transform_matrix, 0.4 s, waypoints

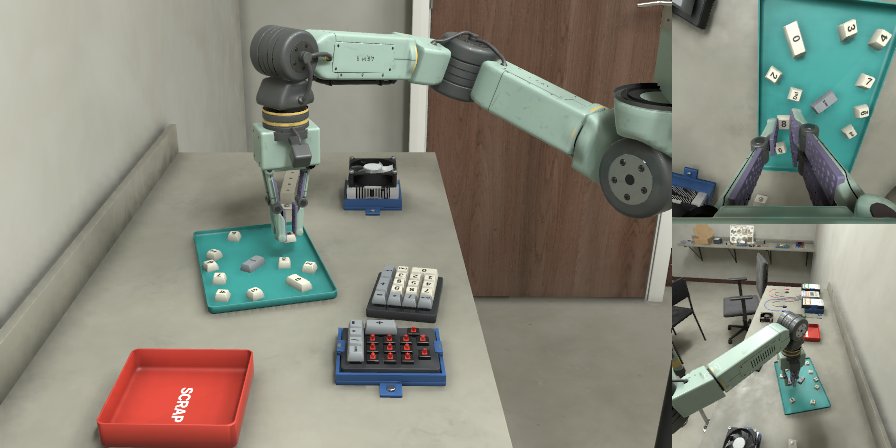R 727 49 52, 1 0 -100, 88 48 1, 14. Base. Camera 467 1071 498, 17 -91 -39, -98 -18 -1
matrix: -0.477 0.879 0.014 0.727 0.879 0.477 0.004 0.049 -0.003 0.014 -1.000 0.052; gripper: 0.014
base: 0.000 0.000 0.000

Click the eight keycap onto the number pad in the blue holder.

matrix: -0.077 0.938 0.339 0.683 0.994 0.046 0.098 0.108 0.076 0.344 -0.936 0.101; gripper: 0.010
